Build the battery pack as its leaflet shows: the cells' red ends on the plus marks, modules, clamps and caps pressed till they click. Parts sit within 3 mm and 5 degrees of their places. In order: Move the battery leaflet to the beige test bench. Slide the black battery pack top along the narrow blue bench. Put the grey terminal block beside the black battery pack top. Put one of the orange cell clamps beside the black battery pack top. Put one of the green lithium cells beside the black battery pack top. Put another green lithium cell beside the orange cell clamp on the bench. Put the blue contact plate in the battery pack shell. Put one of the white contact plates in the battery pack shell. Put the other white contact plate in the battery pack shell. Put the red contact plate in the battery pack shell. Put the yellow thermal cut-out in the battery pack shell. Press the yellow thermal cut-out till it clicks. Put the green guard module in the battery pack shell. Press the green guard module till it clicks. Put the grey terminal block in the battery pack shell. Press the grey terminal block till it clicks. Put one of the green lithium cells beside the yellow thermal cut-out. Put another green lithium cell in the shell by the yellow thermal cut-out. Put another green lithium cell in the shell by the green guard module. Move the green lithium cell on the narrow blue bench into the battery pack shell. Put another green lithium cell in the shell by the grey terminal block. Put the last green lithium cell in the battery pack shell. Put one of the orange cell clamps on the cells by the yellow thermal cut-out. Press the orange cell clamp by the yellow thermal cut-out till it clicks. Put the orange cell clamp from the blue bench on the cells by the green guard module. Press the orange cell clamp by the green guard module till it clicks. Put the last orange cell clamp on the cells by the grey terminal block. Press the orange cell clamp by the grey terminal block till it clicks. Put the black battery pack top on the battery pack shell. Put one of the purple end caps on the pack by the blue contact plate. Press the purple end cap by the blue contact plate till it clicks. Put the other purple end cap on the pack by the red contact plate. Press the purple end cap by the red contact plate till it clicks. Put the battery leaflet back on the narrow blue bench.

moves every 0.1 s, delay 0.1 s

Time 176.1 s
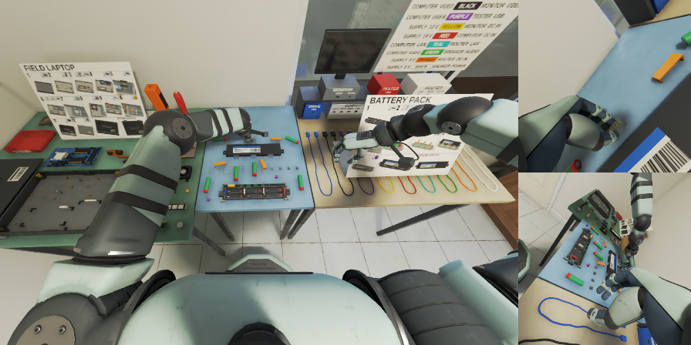C558 R568614329500600499407500536024t512521605i520558605m505557605r492534555e616544261 L489650386501600501503501400005t513471605i520453606m505453606r491466556e457565309 E500558

Lt501489496i499504498m500504497r500500497
Lt501487495i499506498m500506497
Li499506498
Li498507497m499506497r500500498
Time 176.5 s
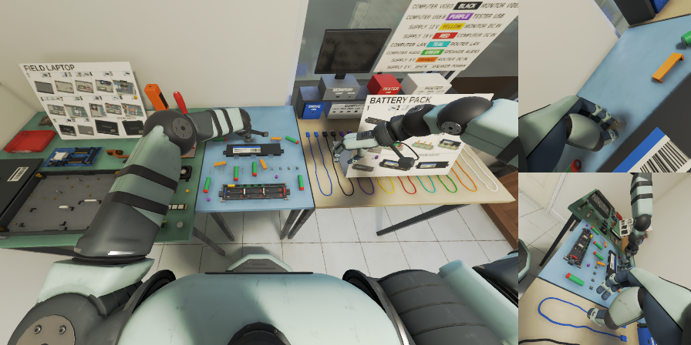C558 R568614329500600499407500536024t512521605i520558605m505557605r492534555e616544261 L489650385501600501502501400003t513469604i520453606m506453605r491466553e457565309 E500558

Lr500500498
Li499506498r500500498
L499493498
L500481498t502488496r500500498
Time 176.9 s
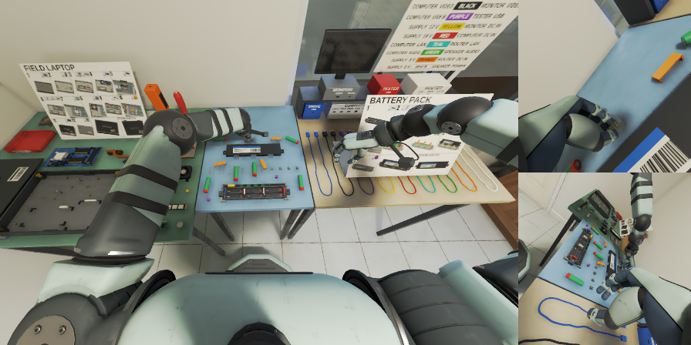C558 R568614329500600499407500536024t512521605i520558605m505557605r492534555e616544261 L489650385501600501502501400003t512469604i520453605m505453605r491466551e457565309 E500558

L504475488
L512476470e494475496
L520484453499500500500r500499498e496473493
L525492444e504476492
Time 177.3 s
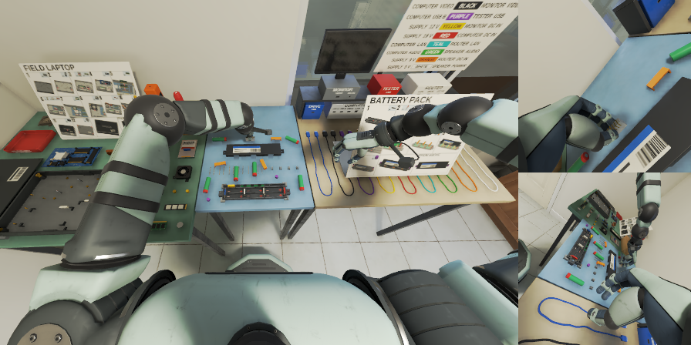C558 R568614329500600499407500536024t512521605i520558605m505557605r492534555e616544261 L493641377501600501502501400003t513469604i520453605m505453605r491466549e455556307 E500558

L528498439e511481492
R499500499 L528500438e515487493
L528500438r500499499e520490492
L527500438e526493491
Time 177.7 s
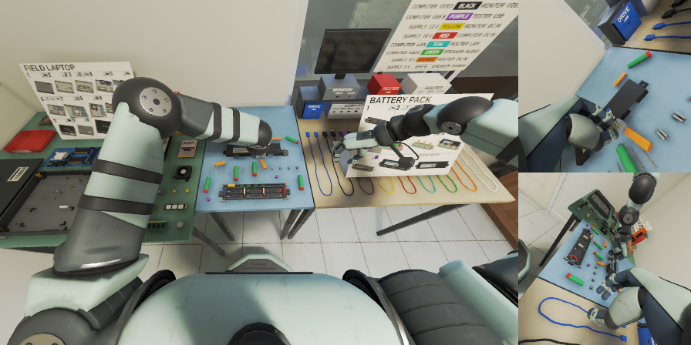C558 R568614330500600499407500536024t512521605i520558605m505557605r492534555e616544261 L504640352501600500502500400003t513469604i520453605m505453605r491465548e458547304 E500558

L526500441499499501500e529495490
L524501446
L517505461
L508511481
